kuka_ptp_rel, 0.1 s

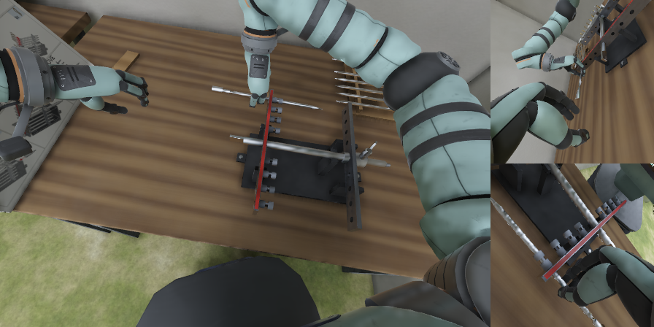R joints 88 50 -53 88 150 -136 -52, 545 -160 80, 35 -11 -93, -89 29 -37, 3, tips 13 29 105, 18 46 105, 3 45 106. L joints 81 77 -53 126 99 -47 1, 504 96 142, 35 -18 -92, -18 95 -26, 26, tips 12 -20 104, 18 -59 105, 3 -59 105. Torso joints 136. Base. Camera 209 -21 422, 43 -17 -88, -25 -97 7

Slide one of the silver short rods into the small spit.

R: PTP_REL {A1 -0.10, A2 0.11, A3 0.03, A4 0.20, A5 -0.03, A6 0.07, A7 0.01}
R: GRIP(0.2)
R: SET_thumb({thumb_x 0.0, thumb_y -4.0, thumb_z 2.0})
R: SET_index({index_x 1.0, index_y 2.0, index_z 1.0})
R: SET_middle({middle_x -1.0, middle_y 2.9, middle_z 1.6})
L: GRIP(26.1)
